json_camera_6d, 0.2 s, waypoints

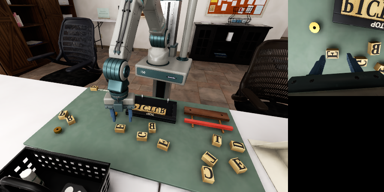R -92 96 554, -1 82 58, 100 1 0, 58. Base. Camera 476, 1 -82 -57
{"arm": {"position": [-0.092, 0.096, 0.554], "rotation": [0.006, -0.575, 0.818, 1.000, 0.012, 0.000], "gripper": 0.058}, "base": [0.000, 0.000, 0.000]}

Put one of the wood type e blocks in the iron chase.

{"arm": {"position": [-0.105, 0.107, 0.554], "rotation": [0.095, -0.569, 0.817, 0.995, 0.064, -0.071], "gripper": 0.058}, "base": [0.000, 0.000, 0.001]}
